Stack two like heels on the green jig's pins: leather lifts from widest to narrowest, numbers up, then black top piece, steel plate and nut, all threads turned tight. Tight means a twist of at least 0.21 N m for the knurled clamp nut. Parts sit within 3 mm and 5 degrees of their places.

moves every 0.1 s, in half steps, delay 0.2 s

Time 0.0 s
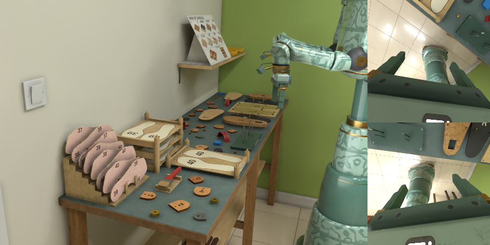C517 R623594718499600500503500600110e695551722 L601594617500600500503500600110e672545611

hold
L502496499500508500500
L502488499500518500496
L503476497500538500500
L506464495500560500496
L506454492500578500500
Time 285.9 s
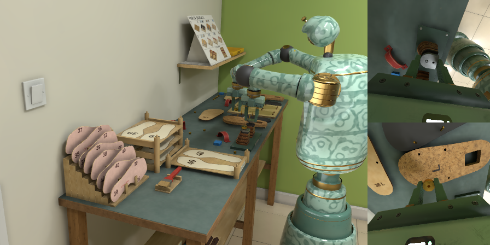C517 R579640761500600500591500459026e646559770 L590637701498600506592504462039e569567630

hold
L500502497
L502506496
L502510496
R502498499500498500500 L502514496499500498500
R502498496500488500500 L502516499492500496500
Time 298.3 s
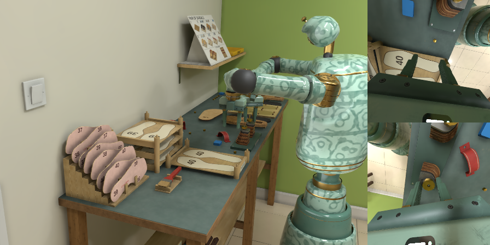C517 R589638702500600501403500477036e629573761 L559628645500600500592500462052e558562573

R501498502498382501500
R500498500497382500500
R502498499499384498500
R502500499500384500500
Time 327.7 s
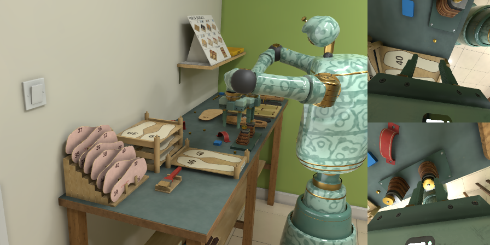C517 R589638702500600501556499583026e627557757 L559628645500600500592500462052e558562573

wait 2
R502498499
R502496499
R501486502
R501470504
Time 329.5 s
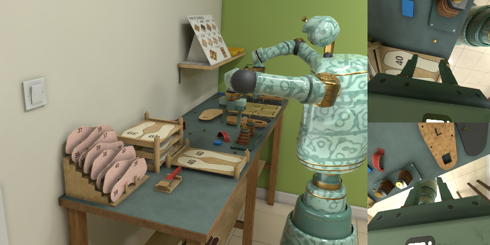C517 R601614734500600500557500582040e662550773 L559628645500600500592500462052e558562573

hold
hold
R501500502
hold
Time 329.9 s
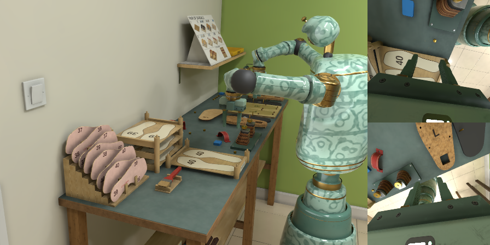C517 R602613735500600501557499582040e662550773 L559628645500600500592500462052e558562573

hold
R500500500
hold
hold
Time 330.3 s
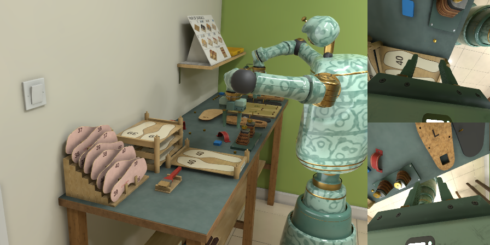C517 R602613735500600501557499582040e662550773 L559628645500600500592500462052e558562573

hold
hold
hold
hold
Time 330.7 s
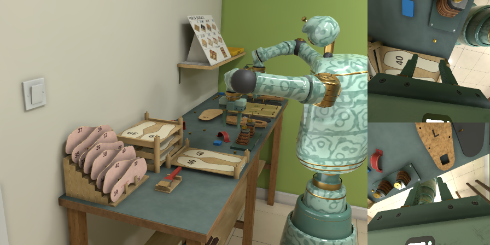C517 R602614735500600501557499582040e662550773 L559628645500600500592500462052e558562573

done
